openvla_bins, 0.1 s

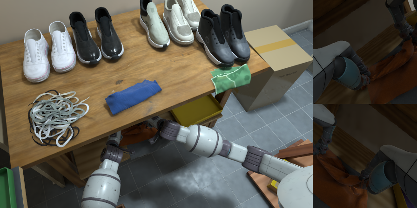R -55 106 1233, -19 30 93, -52 -84 17, 0, tips 21 46 154, 33 62 155, 6 59 154. L -219 164 1216, -8 18 98, 14 97 -17, 0, tips 22 -47 154, 31 -64 155, 6 -61 153. Base. Camera 1495, 1 -56 -83

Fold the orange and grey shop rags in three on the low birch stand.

128 128 128 128 128 128 0 128 128 128 128 128 128 128 128 128 128 128 128 128 128 128 0 128 128 128 128 128 128 128 128 128 128 128 128
